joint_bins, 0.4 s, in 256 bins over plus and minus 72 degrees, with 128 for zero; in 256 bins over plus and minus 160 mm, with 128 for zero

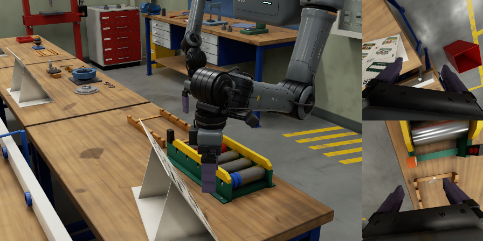R joints -66 72 -4 124 -24 -39 173, 82 -388 172, 0 0 -100, 100 6 0, 94. L joints 15 4 19 98 -2 -114 -52, 481 392 324, 0 0 -100, 57 82 0, 94. Torso joints 773. Base. Camera 924 1123 789, -42 -83 -36, -89 46 -1

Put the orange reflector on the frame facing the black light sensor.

129 89 157 125 97 123 105 255 128 128 128 128 128 128 128 255 128 128 128 128
